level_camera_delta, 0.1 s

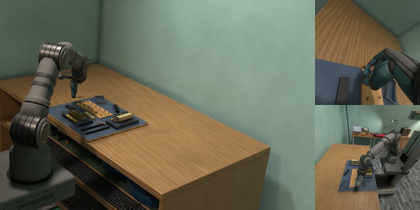R -290 804 1929, -3 100 -5, -20 4 98, 0, tips 15 32 90, 16 45 92, 6 37 54. Base. Camera 843, 4 38 92, 100 -10 0

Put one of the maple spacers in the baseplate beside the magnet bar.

R507491480496520500500t501506497i501494497m500501499 B500500500
